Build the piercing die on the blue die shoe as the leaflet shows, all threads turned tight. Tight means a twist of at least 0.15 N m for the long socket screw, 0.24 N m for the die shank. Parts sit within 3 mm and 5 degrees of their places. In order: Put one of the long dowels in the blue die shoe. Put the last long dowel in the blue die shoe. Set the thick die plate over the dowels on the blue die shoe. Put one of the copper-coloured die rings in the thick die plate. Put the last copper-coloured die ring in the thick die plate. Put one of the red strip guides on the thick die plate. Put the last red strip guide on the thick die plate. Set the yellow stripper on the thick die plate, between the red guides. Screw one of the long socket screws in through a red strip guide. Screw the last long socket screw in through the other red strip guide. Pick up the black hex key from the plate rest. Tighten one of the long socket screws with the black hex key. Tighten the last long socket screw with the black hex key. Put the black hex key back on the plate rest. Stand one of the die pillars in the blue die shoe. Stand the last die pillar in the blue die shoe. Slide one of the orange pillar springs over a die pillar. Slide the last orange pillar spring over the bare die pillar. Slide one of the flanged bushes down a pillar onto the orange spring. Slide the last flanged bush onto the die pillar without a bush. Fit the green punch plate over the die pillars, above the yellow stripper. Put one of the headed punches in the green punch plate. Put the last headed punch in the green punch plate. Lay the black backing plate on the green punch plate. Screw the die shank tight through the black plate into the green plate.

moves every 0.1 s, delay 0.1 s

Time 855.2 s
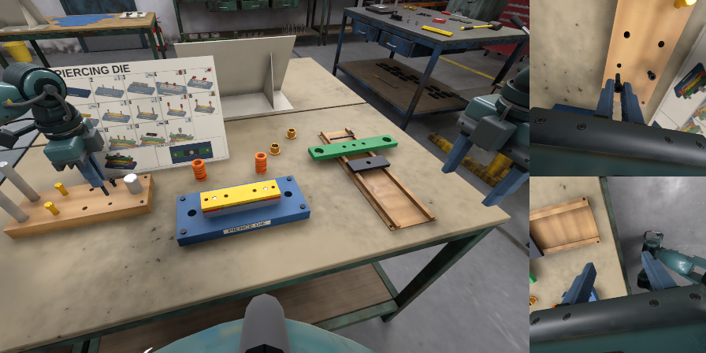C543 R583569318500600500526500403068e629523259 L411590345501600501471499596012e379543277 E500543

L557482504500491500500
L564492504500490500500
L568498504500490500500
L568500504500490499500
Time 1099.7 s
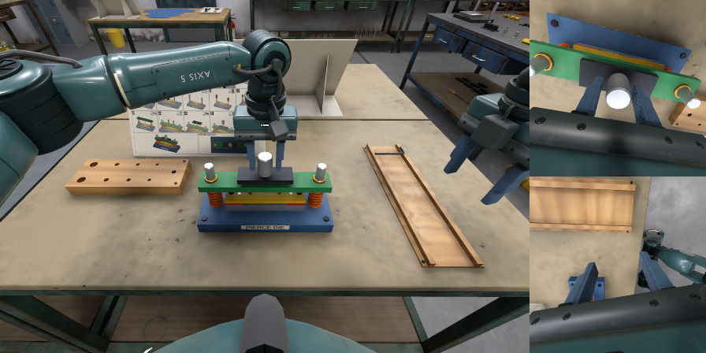C543 R583569318499600500525500403062e630533262 L501583345501600501402501479043e434532309 E500543

L500500500500442499500
L500500500500442499500e499494499
L499500500499442500500
L500499500499442500500
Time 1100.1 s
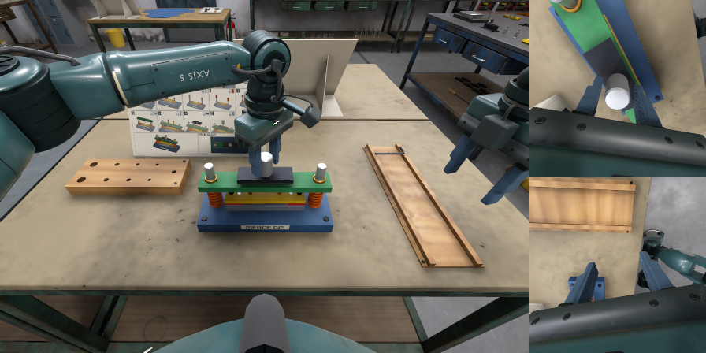C543 R583569318499600500525500403062e630533262 L501583345501600501450502413043e434529309 E500543

L500500500500442500500
L500500500500455500500
L500500500500477500500
hold
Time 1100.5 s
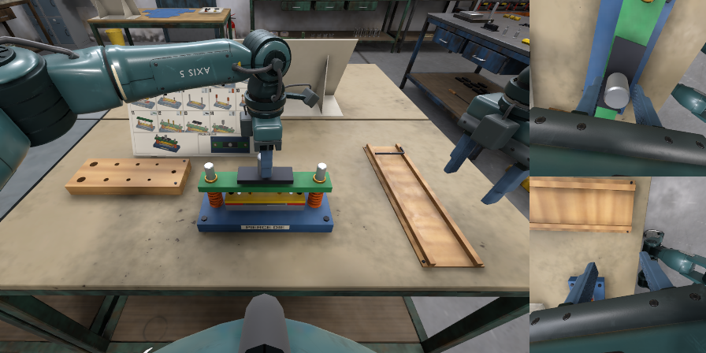C543 R583569318499600500525500403062e630533262 L501583345501600500519500402043e434528309 E500543

hold
L500500500500500500460
L500500500500500500460
L500500500500500500460
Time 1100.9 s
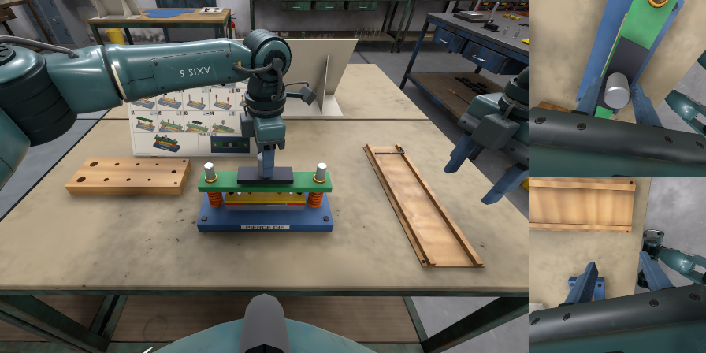C543 R583569318499600500525500403062e630533262 L501583345501600501521500402035e434528309 E500543

hold
hold
hold
L500500499500504500500
L500500499500523500500
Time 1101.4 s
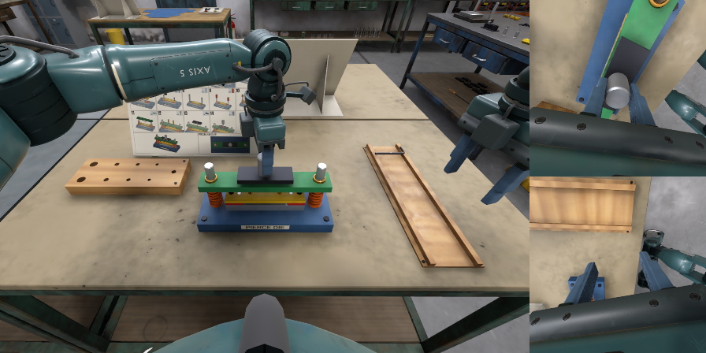C543 R583569318499600500525500403062e630533262 L501583345501600501520500402031e434528309 E500543

L500500499500545500500
L500500499500556500500
L500500499500558500500
L500500500500558500500
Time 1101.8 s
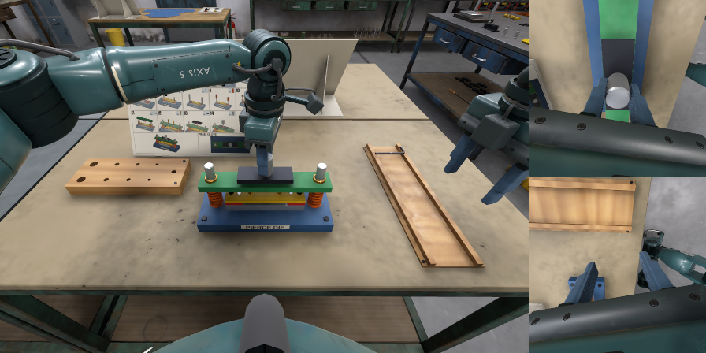C543 R583569318499600500525500403062e630533262 L501583345501600501459501409031e434530309 E500543

L500500500500558500500
L500500500500558500500
L500500500501558500500
L500500500501558500500
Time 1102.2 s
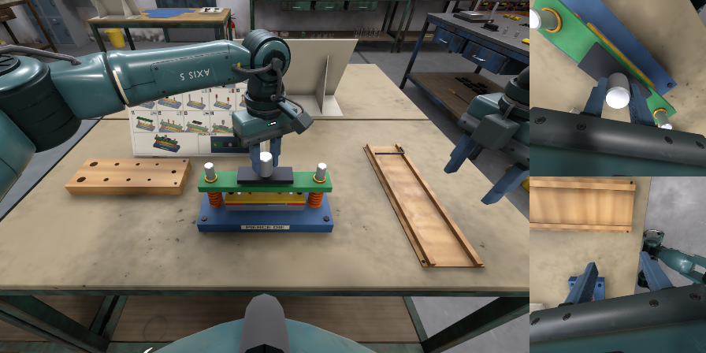C543 R583569318499600500525500403062e630533262 L501583345501600500405501469031e434531309 E500543

L501500500501558500500
L501500500501558500500
L501500500501558500500
L501500500501558500500
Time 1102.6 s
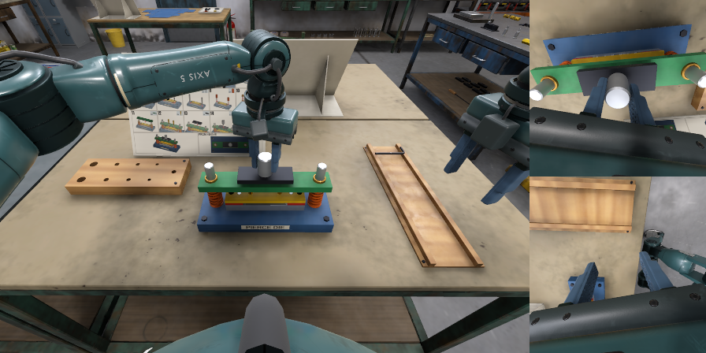C543 R583569318499600500525500403062e630533262 L501583345501600500414501550031e434532310 E500543

L501500500501558500500
L501500500501558500500
L501500500501557500500
L501500500501557500500
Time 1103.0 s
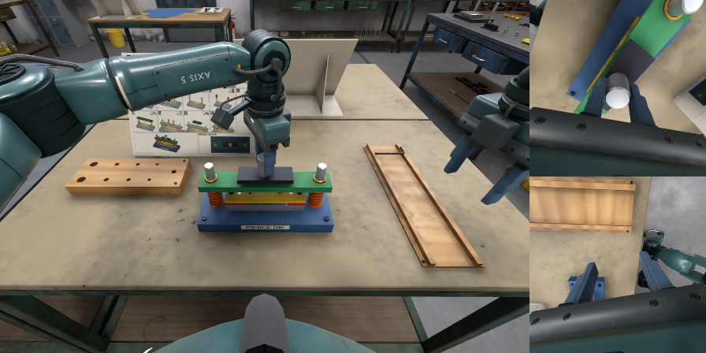C543 R583569318499600500525500403062e630533262 L501583345501600500489500599031e434533310 E500543

L501500500501558500500
L501500500501559500500
L501500500500558499500
L501500499500558499500
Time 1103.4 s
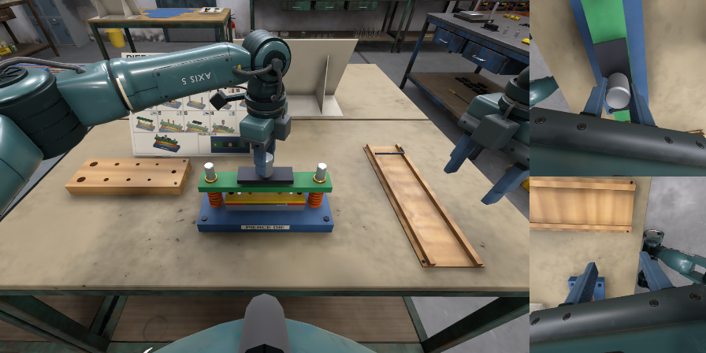C543 R583569318499600500525500403062e630533262 L501583345501600500567499575031e434534310 E500543

L501500499501558499500
L501500499500558499500
L501500500500558499500
L501500499500559499500
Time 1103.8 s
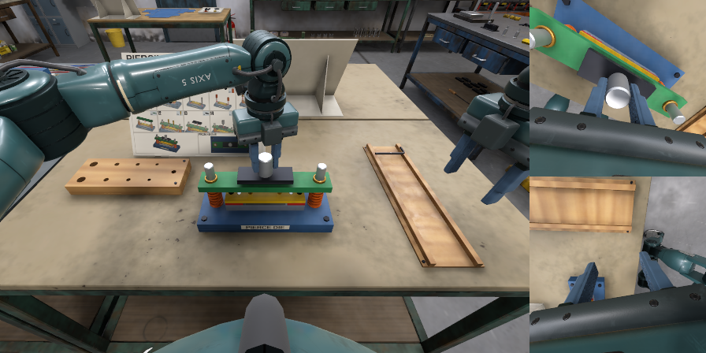C543 R583569318499600500525500403062e630533262 L501583345501600500600499500031e434535310 E500543

L501500499500558499500
L501500499500558499500
L501500499500554500500
L501500499500535499500
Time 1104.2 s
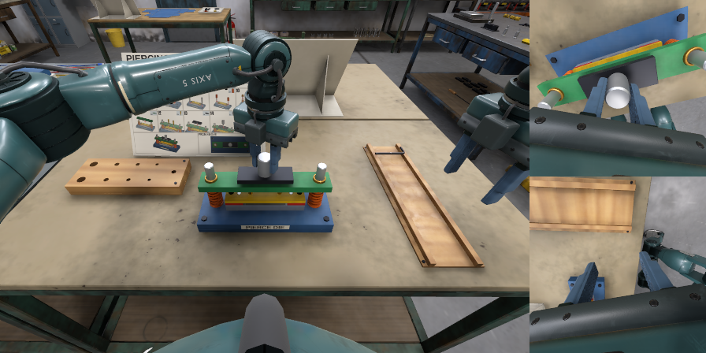C543 R583569318499600500525500403062e630533262 L501583345501600500575500434031e434535310 E500543

L501500499500513499500
hold
hold
L501500499500500499512
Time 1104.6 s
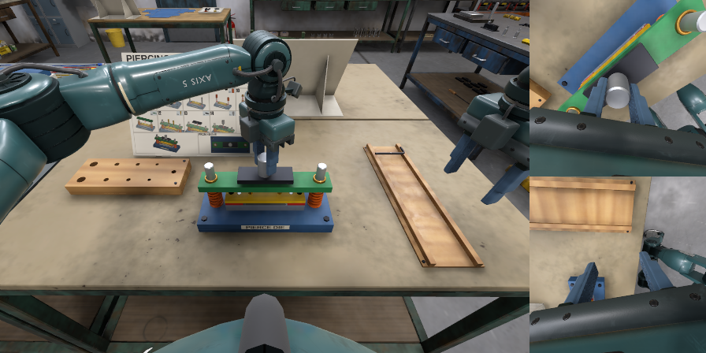C543 R583569318499600500525500403062e630533262 L501583345501600501559500419031e434535310 E500543

hold
hold
hold
L499500501500487500500
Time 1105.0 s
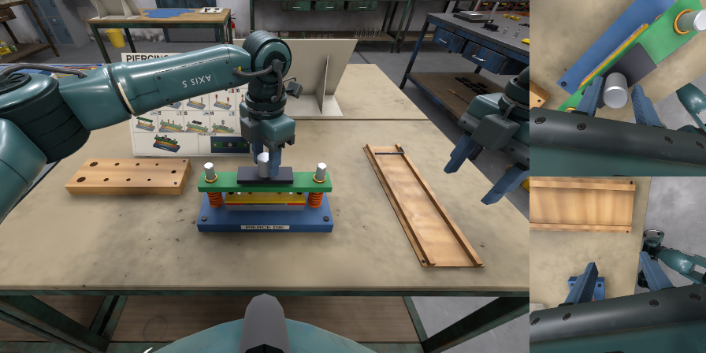C543 R583569318499600500525500403062e630533262 L501583345502600501560500420043e434535310 E500543

L499500500500465500500
L500500500500449500500
L500500500500443500500
L500500500499442499500
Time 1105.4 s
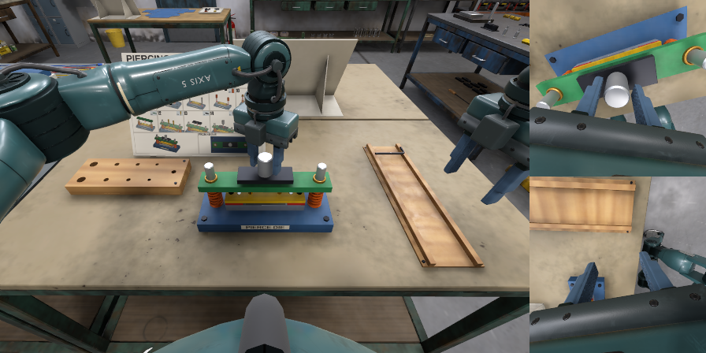C543 R583569318499600500525500403062e630533262 L501583345501600501598499480043e434535310 E500543

L500500500499442499500
L500500500500442500500
L500500500500442500500
L500500500500442500500e498495499
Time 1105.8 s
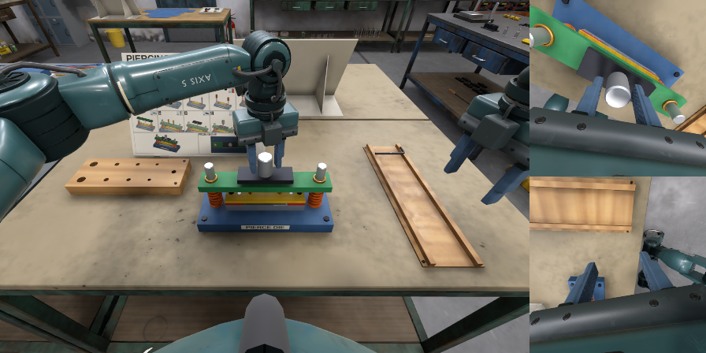C543 R583569318499600500525500403062e630533262 L501583345501600501586499551043e434535310 E500543

L500500500500443499500
L500499500500443500500
L500500500499442500500
L500500500500442500500
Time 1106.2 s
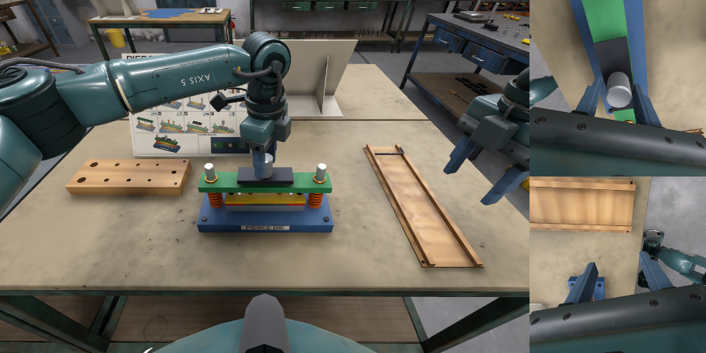C543 R583569318499600500525500403062e630533262 L501583345501600500520499598043e434534310 E500543

L500501500500442500500
L500500500500442499500
L500500501500442499500
L500500500500443500500
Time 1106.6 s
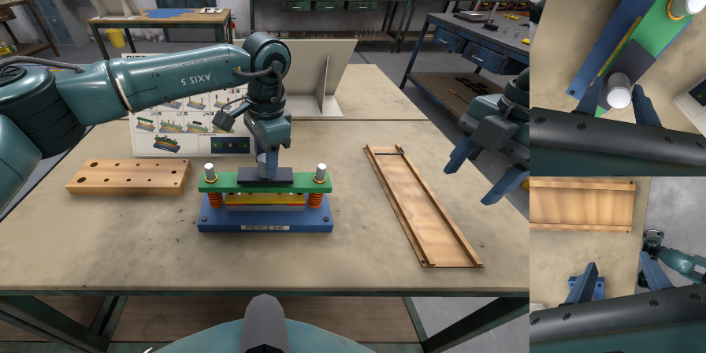C543 R583569318499600500525500403062e630533262 L501583345502600501441500581043e434533310 E500543

L500500500500442500500
L500499500500442500500
L499500500500442500500
L500500500500442500500
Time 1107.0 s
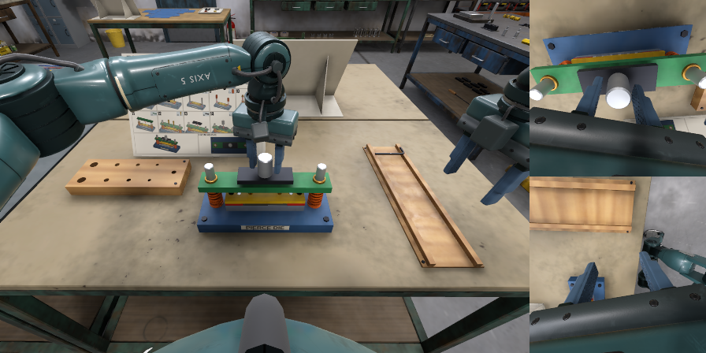C543 R583569318499600500525500403062e630533262 L501583345501600501401501510043e434533310 E500543

L500500500500442499500e499494499
L500500500500443499500
L500500500499442500500
L500500500499443500500
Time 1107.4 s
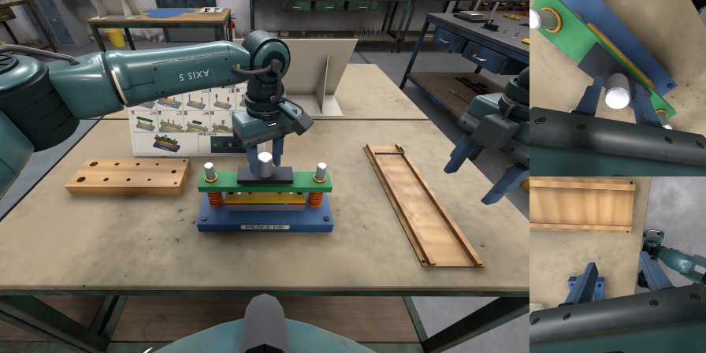C543 R583569318499600500525500403062e630533262 L501583345501600501426501432043e434530309 E500543

L500500500500443500500
L500500500500442500500
L500500500500442500500
L500500500500455500500
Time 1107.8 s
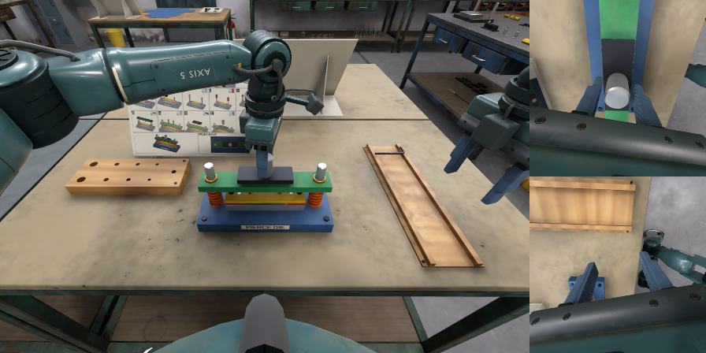C543 R583569318499600500525500403062e630533262 L501583345501600501500501400043e434529309 E500543

L500500500500477500500
hold
hold
L500500500500500500460
L500500500500500500460
